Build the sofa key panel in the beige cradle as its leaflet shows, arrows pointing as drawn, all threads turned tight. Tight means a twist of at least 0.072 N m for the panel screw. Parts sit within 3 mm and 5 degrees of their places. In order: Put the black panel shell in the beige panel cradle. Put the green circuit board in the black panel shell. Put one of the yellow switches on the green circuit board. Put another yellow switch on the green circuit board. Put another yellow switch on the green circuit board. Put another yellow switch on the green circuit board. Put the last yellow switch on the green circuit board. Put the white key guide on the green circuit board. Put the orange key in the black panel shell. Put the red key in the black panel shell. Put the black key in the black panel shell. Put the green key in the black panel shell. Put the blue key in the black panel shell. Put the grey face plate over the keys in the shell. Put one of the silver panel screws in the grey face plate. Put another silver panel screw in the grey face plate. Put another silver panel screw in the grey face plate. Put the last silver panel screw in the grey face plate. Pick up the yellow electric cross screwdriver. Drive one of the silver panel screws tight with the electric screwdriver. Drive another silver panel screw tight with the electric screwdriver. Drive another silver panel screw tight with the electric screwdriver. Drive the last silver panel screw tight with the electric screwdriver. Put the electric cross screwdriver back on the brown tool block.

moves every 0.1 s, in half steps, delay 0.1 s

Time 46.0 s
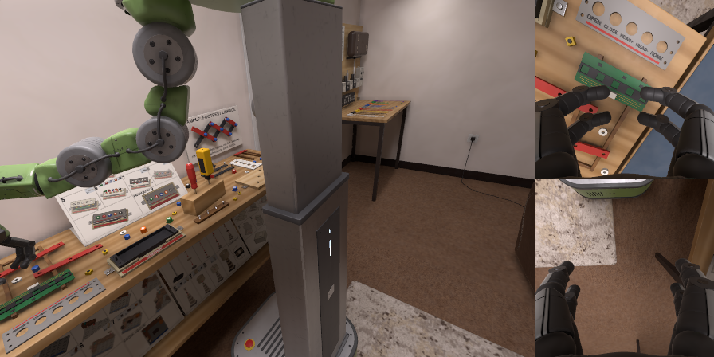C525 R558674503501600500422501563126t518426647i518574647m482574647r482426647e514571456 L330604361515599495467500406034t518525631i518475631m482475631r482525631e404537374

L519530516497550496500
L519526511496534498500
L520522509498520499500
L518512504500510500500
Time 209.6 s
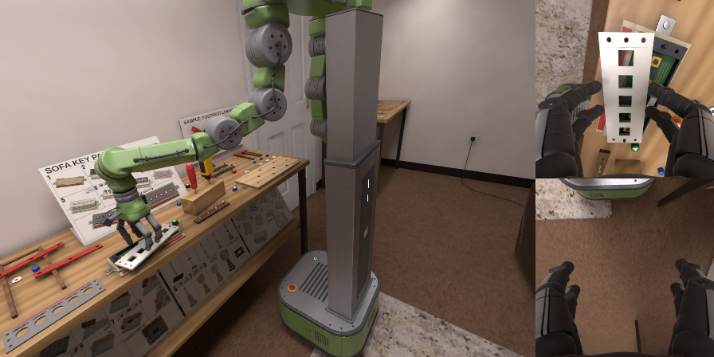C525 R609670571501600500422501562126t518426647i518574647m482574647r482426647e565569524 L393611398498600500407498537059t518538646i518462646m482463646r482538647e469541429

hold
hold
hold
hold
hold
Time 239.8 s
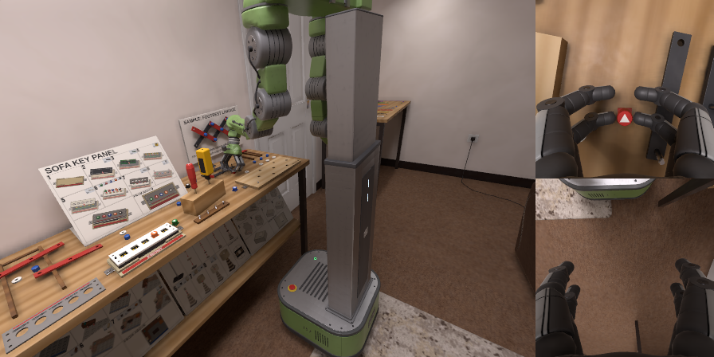C525 R609670572501600500422501562126t518426647i518574647m482574647r482426647e565569523 L440622542481593467412499548018t518517631i518482631m482482631r482518631e493552488

Lt500501499i500503498m500503498r500497498
Lm500503498r500497498
Lt500498499i500504498m500505498r500495498
hold
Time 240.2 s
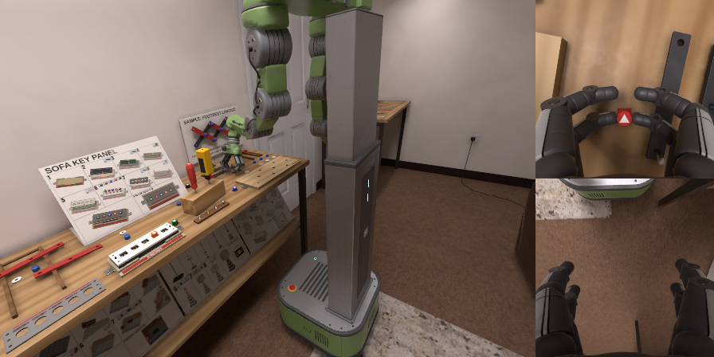C525 R609670572501600500422501562126t518426647i518574647m482574647r482426647e565569523 L440622542481593468412499548016t518518630i518485629m482483630r482517630e493552488

hold
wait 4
L526532455
hold
hold
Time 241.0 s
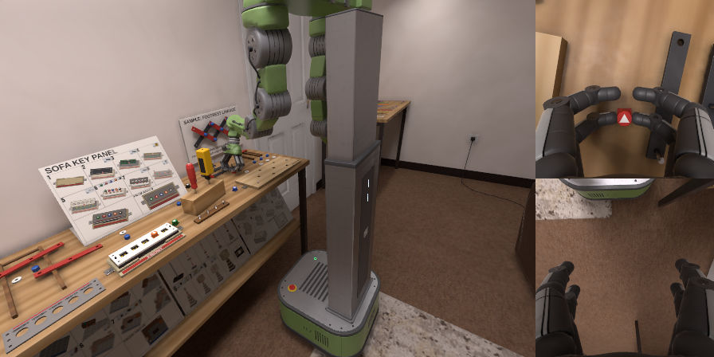C525 R609670572501600500422501562126t518426647i518574647m482574647r482426647e565569523 L440621542481593467412499548012t518516629i518488629m482484630r482517630e493551488

hold
L524520454
L522502453
L520484452
L514474447491502496500
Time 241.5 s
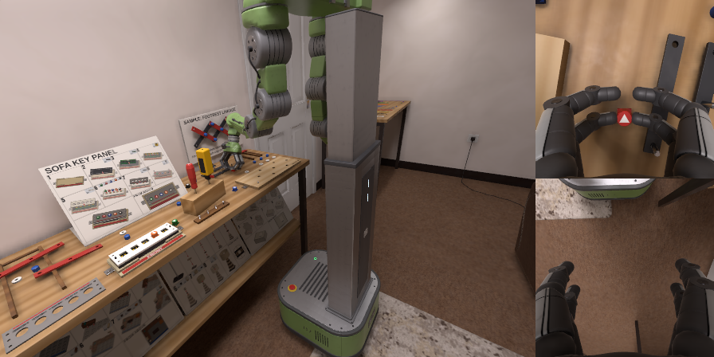C525 R609670572501600500422501562126t518426647i518574647m482574647r482426647e565569524 L440617542481593468412499548012t518516629i518488629m482484630r482517630e493550487

L491472425
L467478401492504494500
L450488384
L446498375490504493500
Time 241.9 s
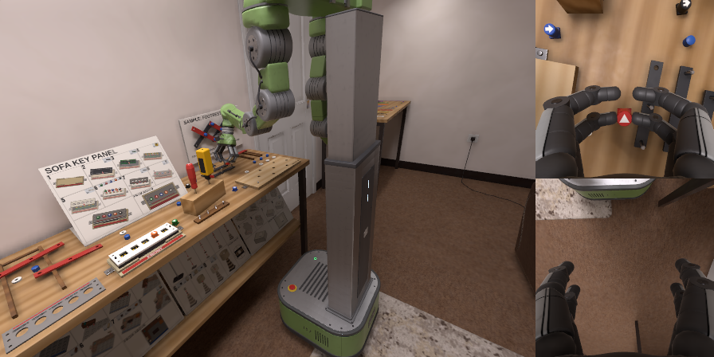C525 R609670572500600500422501562126t518426647i518574647m482574647r482426647e565569524 L431604534481593469413499550012t518516629i518488629m482484630r482517630e491547481

L446504369490504493500
L451508369490504493500
L457512370492504494500
L459514370492504494500
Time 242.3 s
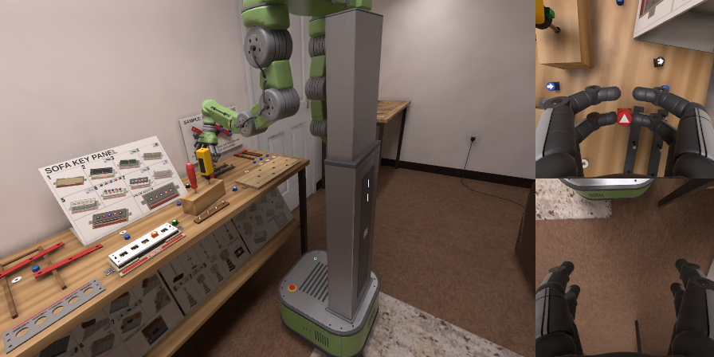C525 R609670571501600500422501562126t518426647i518574647m482574647r482426647e565569524 L412596514481593469415499552012t518516629i518488629m482484630r482517630e487545473

L462516368493504492500
L466516369494504493500
L471520369494504493500
L472522370496504494500
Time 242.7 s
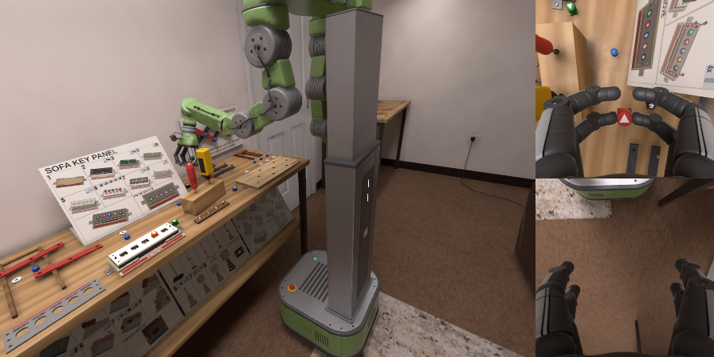C525 R609670571500600500422501562126t518426647i518574647m482574647r482426647e565569524 L399592495480593470416500554012t518516629i518488629m482484630r482517630e484545468

L475522369498504495500
L479524369497504496500
L481526370499504497500
L481528370499504497500
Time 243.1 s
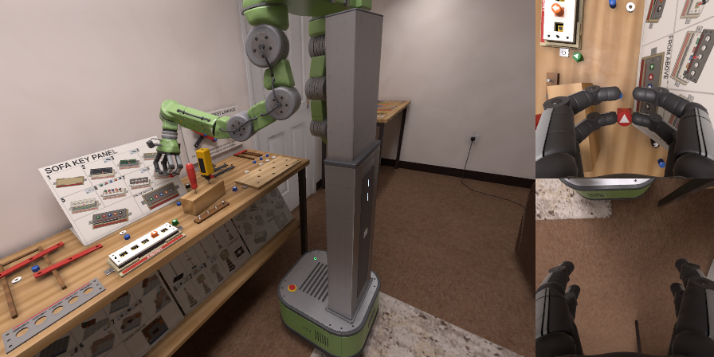C525 R609670571501600500422501562126t518426647i518574647m482574647r482426647e565569524 L386590466479593470418500557012t518516629i518488629m482484630r482517630e480545458

L482526368500504500500
L483524371499504502500
L485528372499504502500
L489532373499504502500
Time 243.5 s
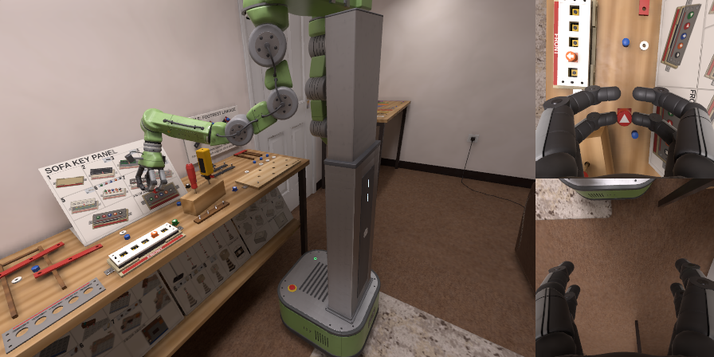C525 R609670571501600500422501562126t518426647i518574647m482574647r482426647e565569524 L381594439478593471420500560012t518516629i518488629m482484630r482517630e478547450

L496538377499504502500
L500542381
L502540393501502503500
L505538405499504502500
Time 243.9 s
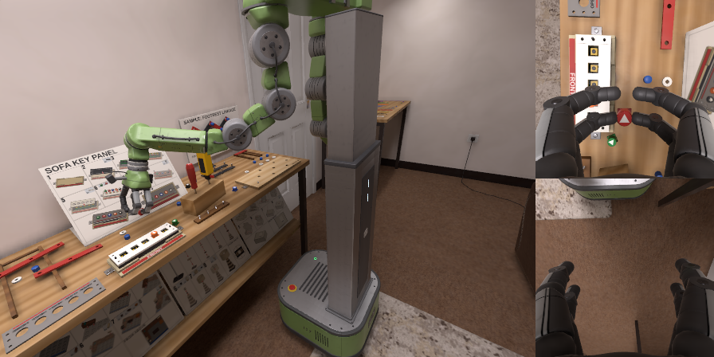C525 R609670571501600500422501562126t518426647i518574647m482574647r482426647e565569524 L379602414477593471422500562012t518516629i518488629m482484630r482517630e476548442

L506534421
L505528436
L506520454
L506514468
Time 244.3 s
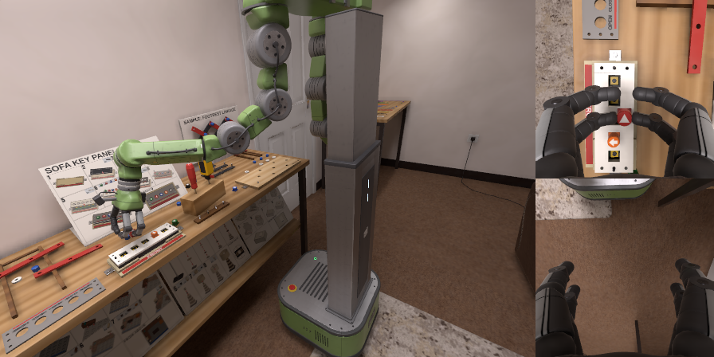C525 R609670571501600500422501562126t518426647i518574647m482574647r482426647e565569523 L379608398476593472423500563012t518516629i518488629m482484630r482517630e473548437

L507510481
L507506490
hold
hold
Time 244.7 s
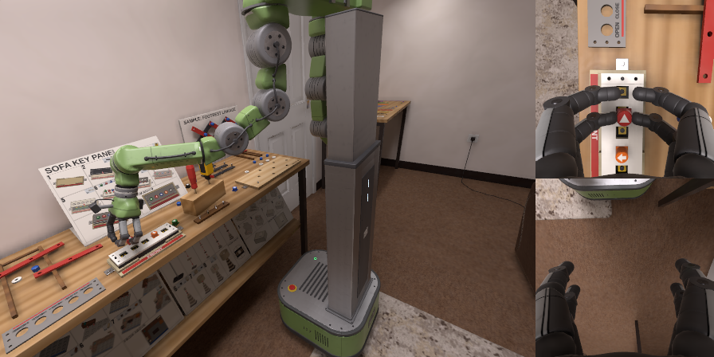C525 R609670571501600500422501562126t518426647i518574647m482574647r482426647e565569523 L379610394476593471423500563012t518516629i518488629m482484630r482517630e473549436

hold
L510512498
L512522499
L512524499
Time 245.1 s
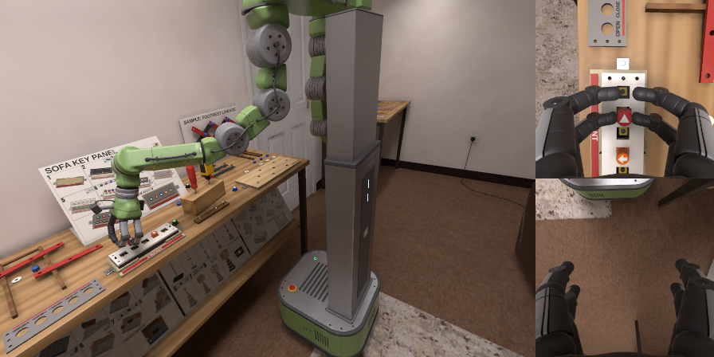C525 R609670571501600500422501562126t518426647i518574647m482574647r482426647e565569523 L380612395476593471423500563012t518516629i518488629m482484630r482517630e474549436

L508514497
L507512499
L505510498
L505510498
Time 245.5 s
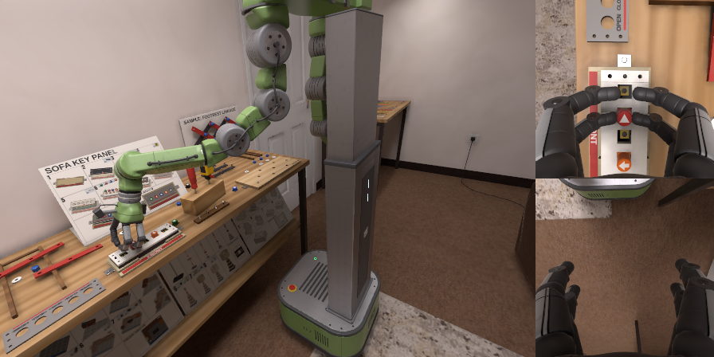C525 R609670571501600500422501562126t518426647i518574647m482574647r482426647e565569523 L380615395476593471423500563012t518516629i518488629m482484630r482517630e474550436

L506508496
hold
L505504498
Lt500501500i500498501m500502499r500498499
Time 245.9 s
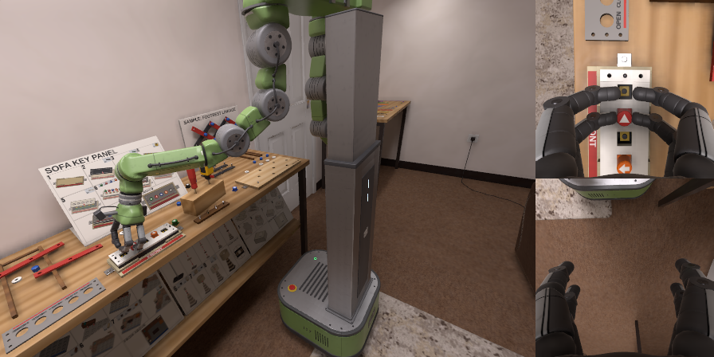C525 R609670571501600500422501562126t518426647i518574647m482574647r482426647e565569523 L380616395476593471423500563012t518516629i518488629m482484630r482517630e474550436

Lt500503501i500495502m500498500r500501500
Lt500504501i500492502m500496500r500504500
Lm500496500
Lr500503500
hold
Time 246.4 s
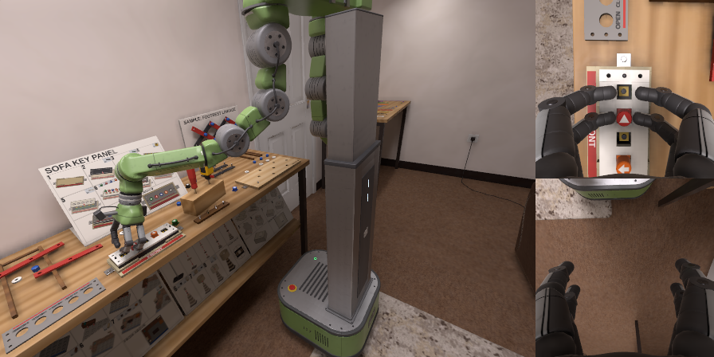C525 R609670571501600500422501562126t518426647i518574647m482574647r482426647e565569523 L380616395476593471423500563023t518520630i518481631m482480631r482520630e474550436

hold
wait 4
L509500500
hold
hold
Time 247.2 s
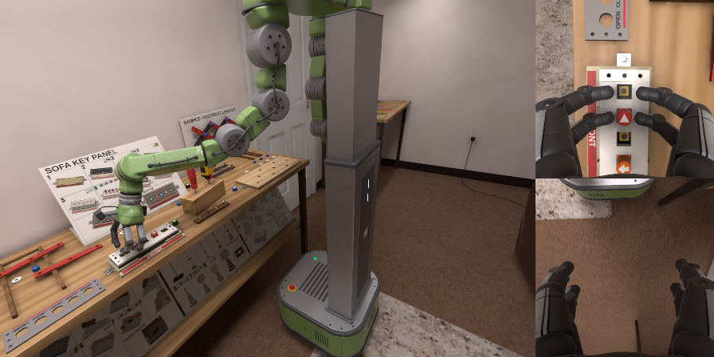C525 R609670571501600500422501562126t518426647i518574647m482574647r482426647e565569523 L380615395476593471423500563024t518520630i518480631m482479631r482521631e474550436

hold
L505486498
L504470500t500502500i500498500m500498500r500502500
L501460516t500505500i500495500m500496500r500504500
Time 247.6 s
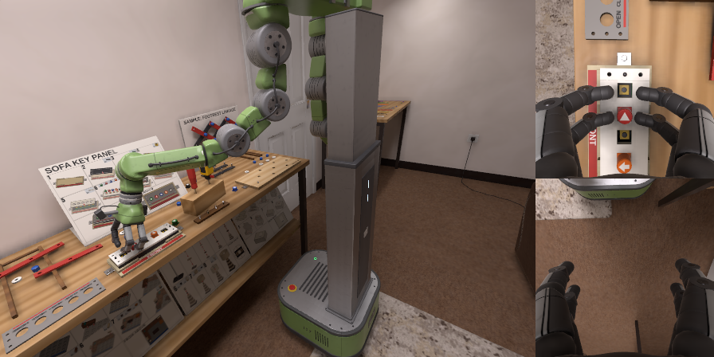C525 R609670571501600500422501562126t518426647i518574647m482574647r482426647e565569523 L380613395476593471423500563024t518520630i518480631m482479631r482521631e474550436

Re504500491 L501456536r500504500e455470521
L497448558
L495442577501500498500
L493436591
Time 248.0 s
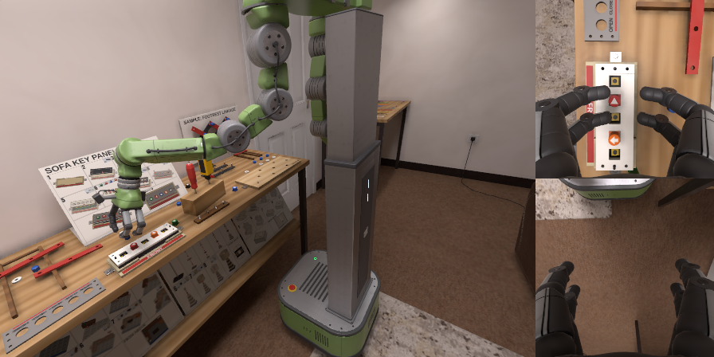C525 R609670571501600500422501562126t518426647i518574647m482574647r482426647e565569523 L379603405476593471423500563034t518525630i518475631m482476631r482524631e475546441

L494434599
L498438603499502502500
L504442605496504505500
L509446608489508508500
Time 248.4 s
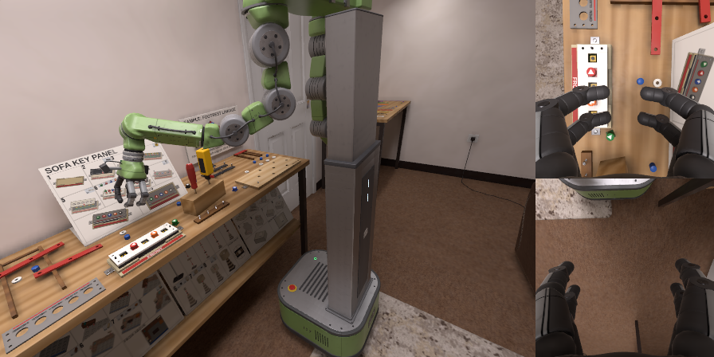C525 R609670571501600500422501562126t518426647i518574647m482574647r482426647e565569523 L376588426475592470423500564034t518525630i518475631m482475631r482525631e476543448

L517454610486510511500
L528468610486510511500
L537482610485510508500
L541492610485512508500
